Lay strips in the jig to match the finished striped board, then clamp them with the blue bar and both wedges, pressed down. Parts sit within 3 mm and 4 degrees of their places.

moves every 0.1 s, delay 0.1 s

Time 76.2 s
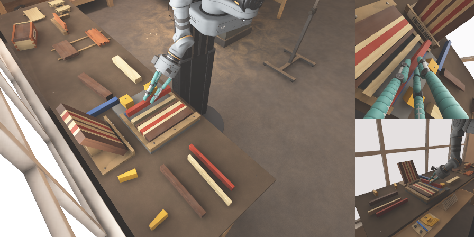C551 R467695436448573455445431453024e509583471

hold
hold
R501506500500500499500
R501511500
R501512500500500499500
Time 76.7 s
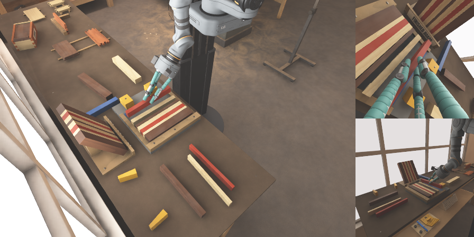C551 R467697436448573455444432453024e508585470

R500508500
R499505499
R498503498
R499505499499500501500
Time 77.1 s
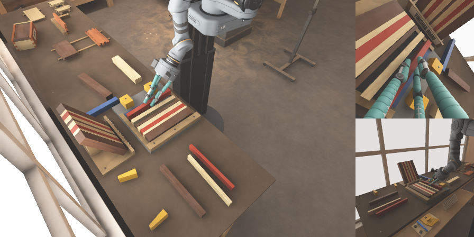C551 R467700436449573455444432453024e507587470

R500506500498500503500
R500504501497500503500
R500503500498500502510
R500502500499500501506
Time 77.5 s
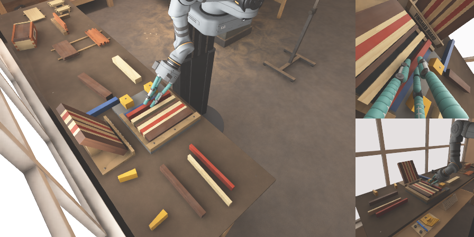C551 R467702436447570453446429455024e506591470

hold
hold
hold
hold
R500487499
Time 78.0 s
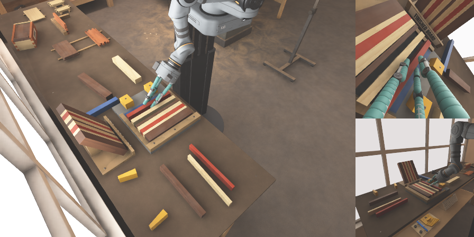C551 R467703436446569453447428455030e506592471

R502474497500499500495
R508469489500494500500
R515473478500489500500
R522484466500484500500
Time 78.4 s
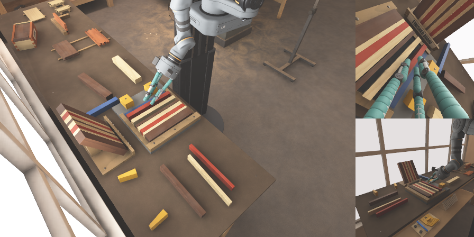C551 R468694434448569451448428454025e509584471

R528495457500480500500
R531500453500478500500
R532501453500477500500
R532501454500477500500
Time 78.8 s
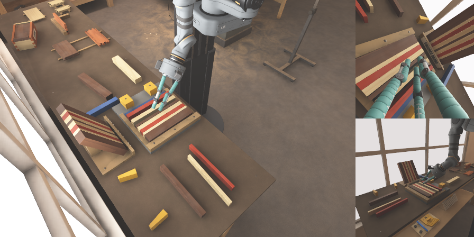C551 R480690417463570439463428441025e513580466

R532501454500477500500
R531501454500478499500
R532501454499478499500
R532501455499478500500
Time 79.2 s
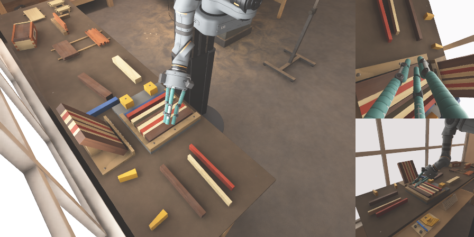C551 R493690398485570430484429432025e514581456

R532500455499477500500
R531500455500477499500
R531501455500478499500e501508472
R532501455500478500500
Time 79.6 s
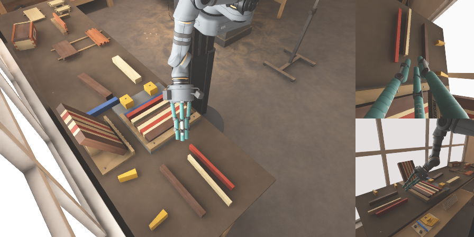C551 R507690379508570429507429430025e514583444

R532500456499478500500
R532501455499477499500
R530502456499478499500
R525508464499482500500
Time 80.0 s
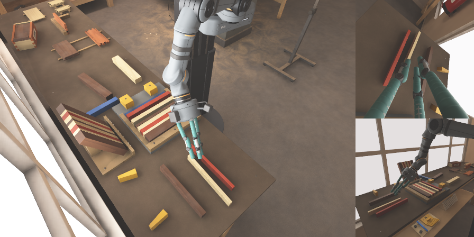C551 R521691360531570436530429436025e515588431

R520514473499486500500
R512516485499492499500
R504515494
R500510499
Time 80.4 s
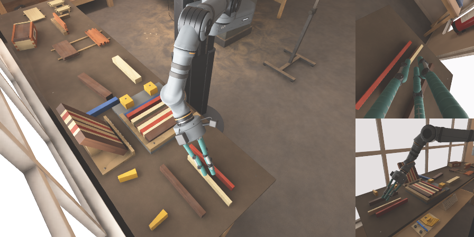C551 R530696348544570444542429444025e514598422

R500505500
R500502500
hold
hold
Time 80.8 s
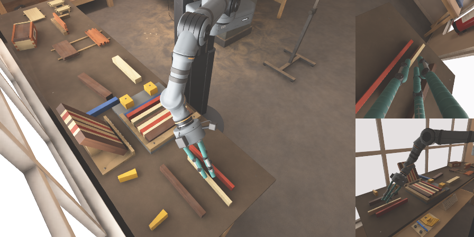C551 R530699348545569443542428445025e513601422

R500510500
R500519500
R501520499
R500515499500500501500
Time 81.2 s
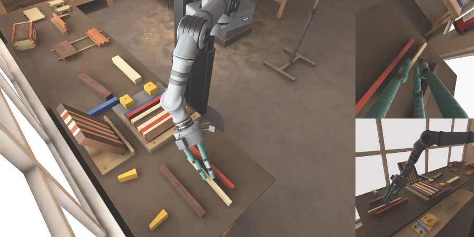C551 R530704348545569444542428445025e513607421

R500509500
R500505500
R500502500500500500500
hold
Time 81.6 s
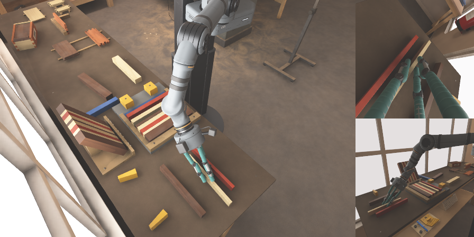C551 R530708347544570444542428445025e513609421

hold
hold
R500500500500500500486
hold
hold
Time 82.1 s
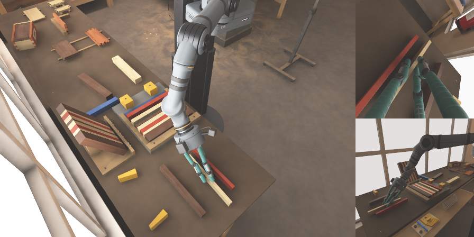C551 R530708347544570444542428445025e513609421

hold
hold
hold
R500493500500500500495
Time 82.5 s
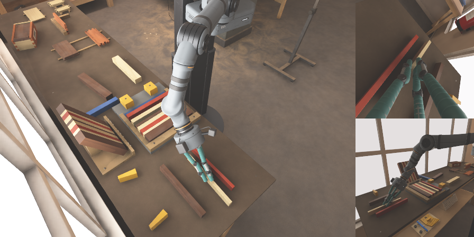C551 R530708347544570444542428445015e513609421

R500479500e504482503
R499464502500501500500
R498452505501502500500
R490454514501506500500
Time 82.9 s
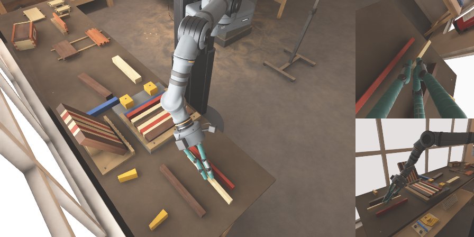C551 R530700348544570443542428445015e514602422

R480468527501511499500
R473483538500517499500
R469493544501520499500
R468500547502521500500e500485531
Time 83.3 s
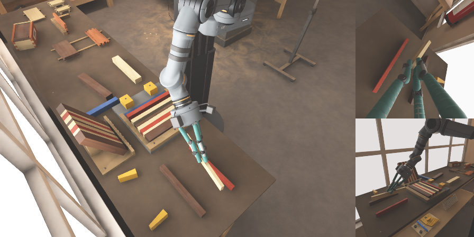C551 R522685358534570437532428438015e514584430

R466502547502521500500e501489533
R466502548502521500500
R466502547502521500500
R466503548502522500500
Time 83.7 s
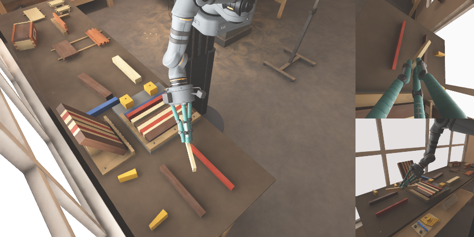C551 R508685377514570430511429430015e514578444

R466502547501522500500
R466501548501521500500
R466501548501521500500
R466502548502522500500
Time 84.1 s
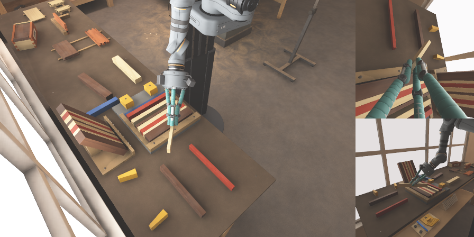C551 R494686397492571430489430430015e512576457

R466502548502522500500e498498525
R467501548501522500500e498498525
R466501549501522500500e497498524
R466501548501522500500
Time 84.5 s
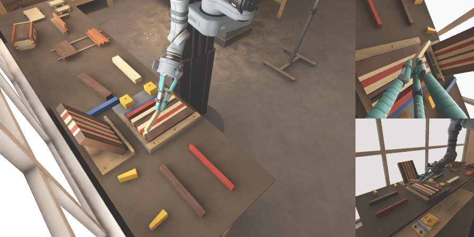C551 R478686420468572438465431437015e509574470

R466502548501522499500
R471506543502519500500
R477514534502515500500
R484519522501510500500
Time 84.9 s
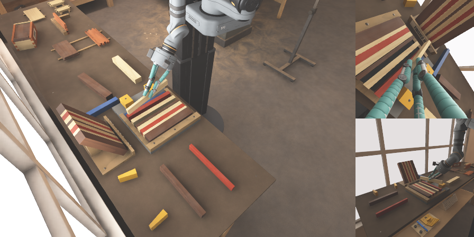C551 R466687437454573450449432448015e507575476

R492519510500505500500
R498514503
R501508500
R501504500
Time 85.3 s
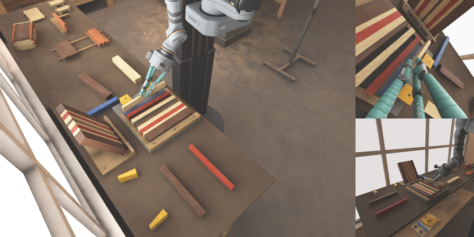C551 R461695443450573455444432452015e503582478

hold
hold
hold
hold
R500505499500501501500
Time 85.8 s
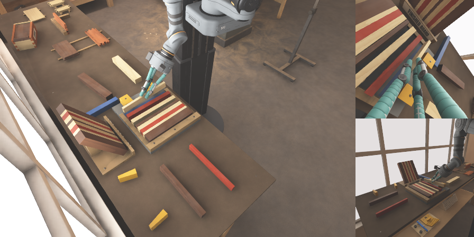C551 R461696443450574455444432452015e503583477

R500510499500501502500
R501511499
R501508500
R499506500
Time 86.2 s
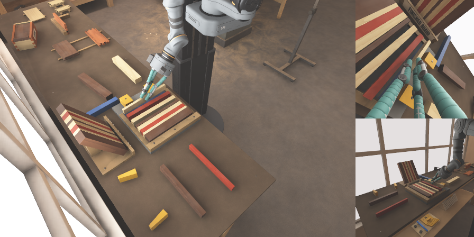C551 R462699443448573455445431453015e502587476

R498504499
R499505499499500501500
R500505500498500503500
R500504500498500503500
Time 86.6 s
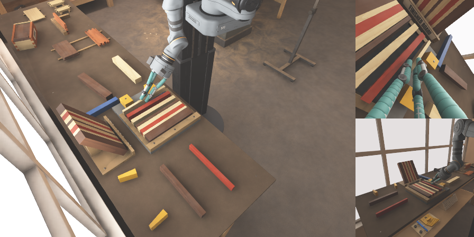C551 R461701442448572455445431453015e501589476

R500503500498500502510
R500502500499500501506
hold
hold
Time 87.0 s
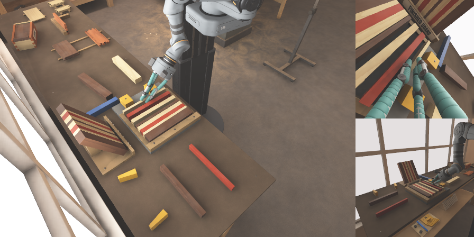C551 R461703442445569453448427455020e501593477

R500500500
hold
hold
R500490500
R499481501500499500500
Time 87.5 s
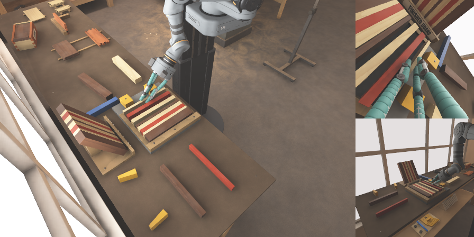C551 R461703442445569453448428455021e501593477

R494483506500495499500
R489493512500491499500
R485500515500488499500
R485504516500487499500
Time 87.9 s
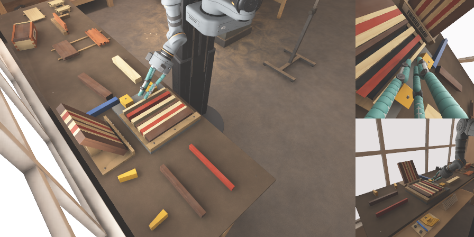C551 R459697445449569449450428451021e499587482

R491514511500489499500
R497523504500492500500
R505520494500495500500
R510511487
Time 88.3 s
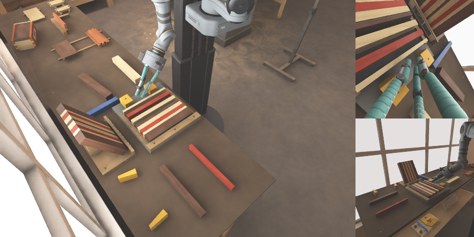C551 R455702449458570442458428444021e490592492

R515504483
R518502480500500500500
R517501480
R515500481
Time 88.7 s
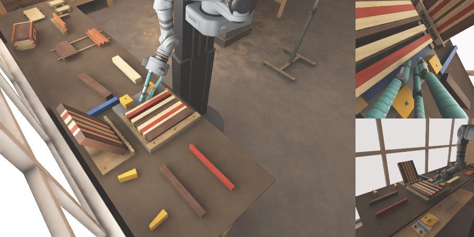C551 R460705443459570441459428444021e492595486

R511500486
R507499491
R502498499
R497496503
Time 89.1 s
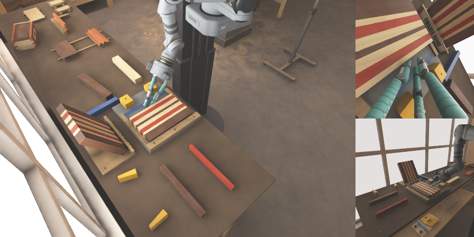C551 R465705437459570441459429443021e496595480

R496497504
R498498503
hold
R500499500
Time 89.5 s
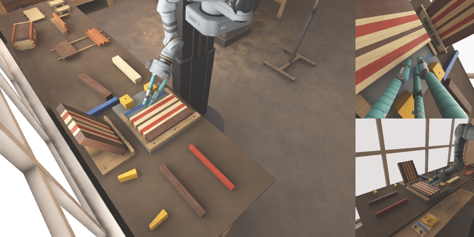C551 R464704438459570441459428443021e495594481

hold
hold
R499487500
R498473501500501500537
R492467504500505500500
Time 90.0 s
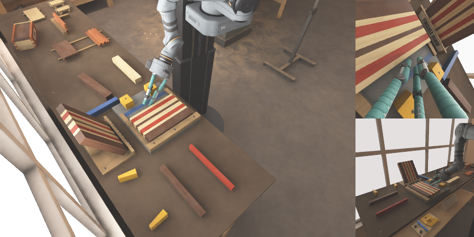C551 R464702438459570441459428443021e496591481

R483470508500511500500
R473482512500517500500
R466493515500522500500
R462499517500524501500
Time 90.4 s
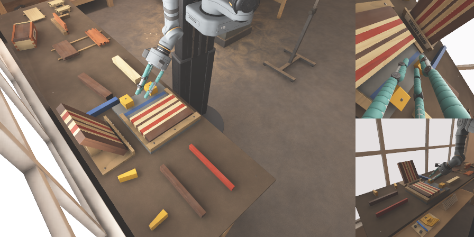C551 R458690441451570448451429450041e500580481

R461500518500524501500
R462500519500525501500
R461499519500525501500
R463500519501525500500
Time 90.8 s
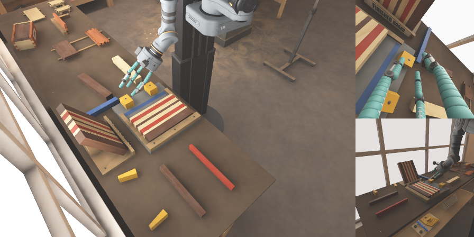C551 R441690448436570468437428470058e501581475

R463500519501525500500
R463500519500525501500
R463500519500525501500
R463501518501525500500
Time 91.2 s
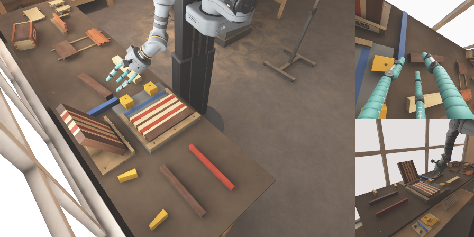C551 R425690456428569493431428495058e498583468

R463501518501525500500
R463501519500525501500
R464500519500525501500
R465500519500524501500
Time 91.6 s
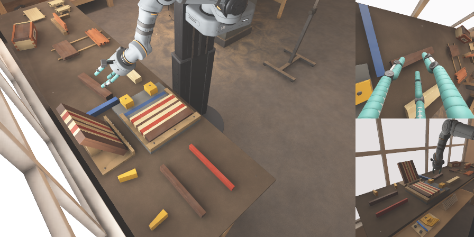C551 R409690464430569520434428519058e487587460

R467502518500523500500
R472508515500520500500
R480515511500515500500
R490517506500509500500
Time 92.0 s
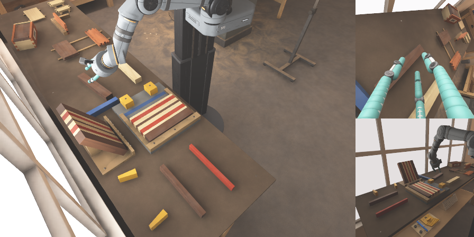C551 R395691471441569542444427540058e471594456

R496515502
R500510499
R500505500
R500502500
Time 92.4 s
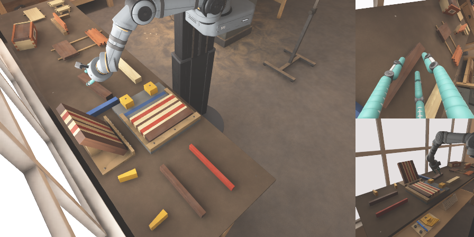C551 R392697473445569547447427544058e467601455

hold
hold
hold
R500510500
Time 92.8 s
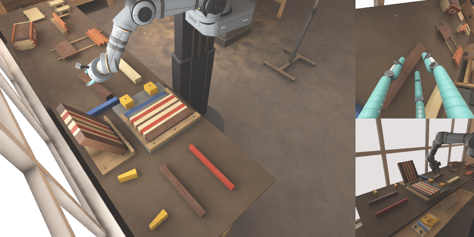C551 R392698473444569547447427544058e467602455

R499519500
R499519501
R499514500
R500508500
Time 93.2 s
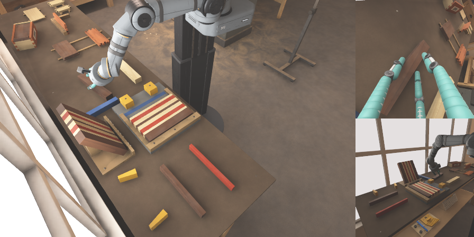C551 R392705473444569547447427544058e466608455

R501504500
R500502500
hold
hold
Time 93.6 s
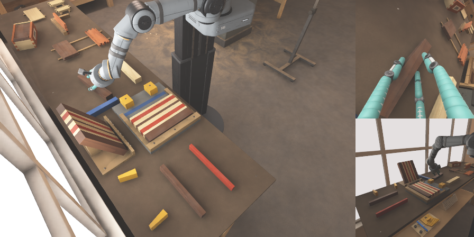C551 R392706473444569547447427544058e466609455

hold
R500500500499500500486
hold
R500500500500500500500
hold
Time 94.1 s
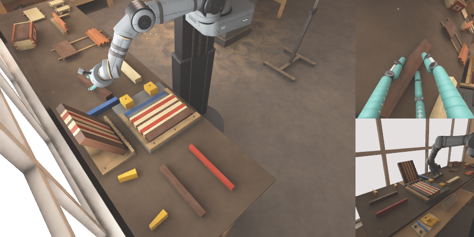C551 R392706473444569546447428544054e466609456

hold
hold
R500492500
R500479500500500500506
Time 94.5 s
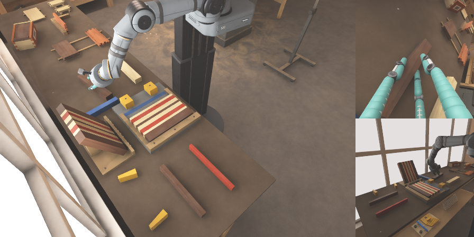C551 R392706473444569546447428544048e466608455

R502464499500499500500
R505453498500498500500
R513455495500493500500
R524466489501486500500
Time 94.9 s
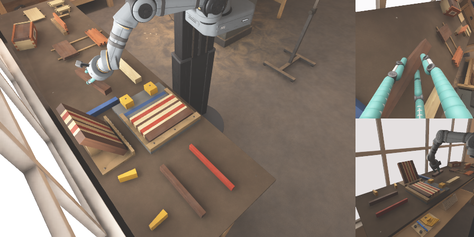C551 R392693473443569545446428544047e469597456

R535481484501481500500
R541492480501478499500
R543499479501476499500
R543502479501475499500
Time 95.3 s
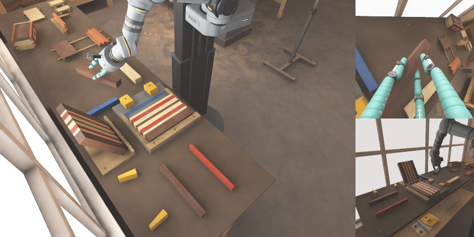C551 R406683466434569528436428528047e484582458

R543502480501475498500
R543500479501475498500
R543500479500476499500
R543501479500475499500
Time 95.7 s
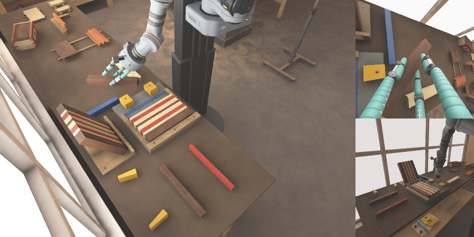C551 R425684457429570503430429502047e500578465

R543501479500474499500
R543501479500475499500
R543501478500475499500
R543501478501475499500
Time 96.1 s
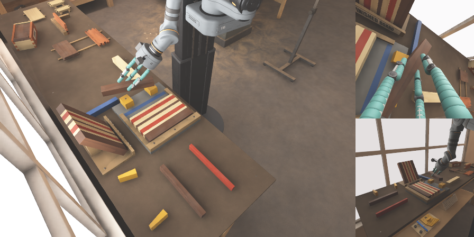C551 R446685448435571474434430474047e510575474

R538505481501477499500
R529513485500482499500
R518519489500488499500
R507519495
